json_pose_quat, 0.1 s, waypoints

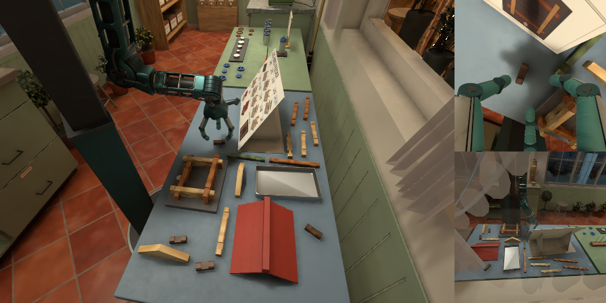R 268 -85 76, -3 -6 -100, -61 -79 7, 75, tips 0 -46 153, 40 23 152, -40 23 152. Base. Camera -83 -674 666, 39 58 -71, 82 -58 -3
{"arm": {"position": [0.268, -0.085, 0.076], "rotation": [0.033, 0.947, -0.320, -0.006], "gripper": 0.075, "thumb": [0.000, -0.046, 0.153], "index": [0.040, 0.023, 0.152], "middle": [-0.040, 0.023, 0.152]}, "base": [0.000, 0.000, 0.000]}

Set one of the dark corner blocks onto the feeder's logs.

{"arm": {"position": [0.289, -0.057, 0.059], "rotation": [0.000, 0.966, -0.259, 0.000], "gripper": 0.076}, "base": [0.001, 0.000, 0.000]}
